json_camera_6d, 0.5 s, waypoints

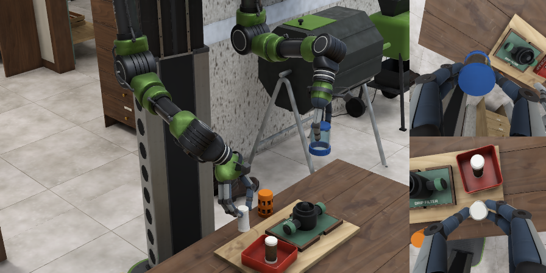R 100 191 1684, 30 94 14, -74 32 -59, 24, tips 0 -21 144, 12 21 146, -12 20 146. L 333 -16 1837, 4 90 44, -38 42 -82, 48, tips 0 32 145, 12 -33 146, -12 -32 146. Base. Camera 1844, -4 -90 -44
{"right": {"position": [0.100, 0.191, 1.684], "rotation": [0.602, -0.071, -0.795, -0.741, 0.322, -0.590], "gripper": 0.024, "thumb": [0.000, -0.021, 0.144], "index": [0.012, 0.021, 0.146], "middle": [-0.012, 0.020, 0.146]}, "left": {"position": [0.333, -0.016, 1.837], "rotation": [0.925, 0.134, -0.357, -0.379, 0.424, -0.823], "gripper": 0.048, "thumb": [0.000, 0.032, 0.145], "index": [0.012, -0.033, 0.146], "middle": [-0.012, -0.032, 0.146]}, "base": [0.000, 0.000, 0.000]}

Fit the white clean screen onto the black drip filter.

{"right": {"position": [0.189, 0.127, 1.688], "rotation": [0.703, -0.120, -0.701, -0.626, 0.365, -0.690], "gripper": 0.009, "thumb": [0.000, -0.014, 0.142], "index": [0.012, 0.014, 0.145], "middle": [-0.012, 0.016, 0.145]}, "left": {"position": [0.333, -0.016, 1.837], "rotation": [0.925, 0.134, -0.357, -0.379, 0.424, -0.823], "gripper": 0.033, "thumb": [0.000, 0.000, 0.133], "index": [0.012, -0.004, 0.136], "middle": [-0.012, -0.004, 0.138]}, "base": [0.000, 0.000, 0.000]}
